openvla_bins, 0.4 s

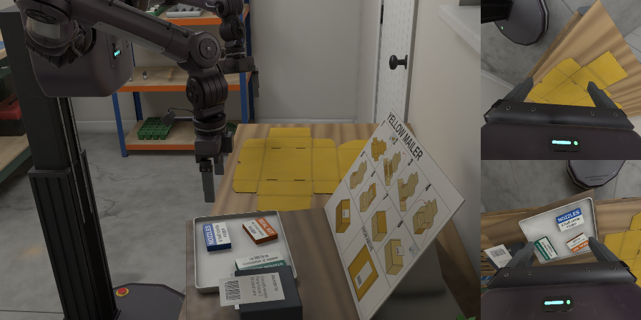R -55 48 1134, 5 90 44, 13 -44 89, 110. L -1 -208 1717, 12 98 15, 87 -17 45, 110. Base. Camera 728, -5 -90 -44

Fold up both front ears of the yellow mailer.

128 128 128 128 128 128 255 138 127 117 143 175 137 255 128 128 128
